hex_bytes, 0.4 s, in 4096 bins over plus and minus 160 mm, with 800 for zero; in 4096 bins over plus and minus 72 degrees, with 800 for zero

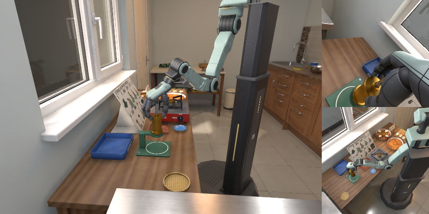R -23 366 868, -1 100 -1, -95 -1 -32, 51, tips 19 21 149, 32 90 150, 9 92 150, -14 51 67. Base. Camera 561, 0 35 94, 100 1 0

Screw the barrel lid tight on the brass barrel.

8078068037FD7F5AEDB5F8137DF80E7F981A8018028167FE80080C801800800800
